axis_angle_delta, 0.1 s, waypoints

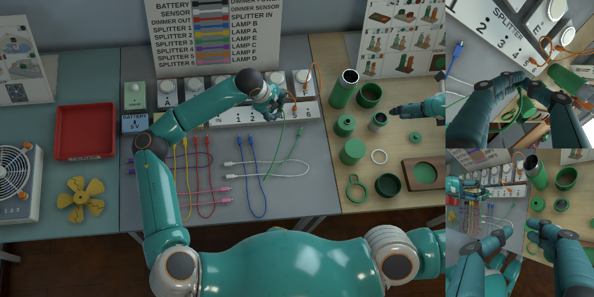R 438 -360 286, 33 47 -82, 16 -88 -44, 21, tips 0 -19 145, 12 18 146, -12 19 147. L 555 -76 130, 11 -44 -89, 60 -68 41, 0, tips 0 8 144, 12 0 144, -12 -12 147. Base. Camera -16 144 1270, 37 -4 -93, -9 -100 0

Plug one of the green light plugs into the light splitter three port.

right position: 0.1 0.0 0.0; rotation: -0.02 0.12 -0.99 0.2; gripper: 2.0; thumb: 0.0 0.0 0.0; index: 0.0 0.0 0.0
left position: 2.2 1.9 -1.4; rotation: -0.23 0.87 0.44 16.4; thumb: 0.0 -0.7 -0.3; index: 0.0 0.0 0.0; middle: 0.0 1.4 -0.6
base: 0.0 0.0 0.0
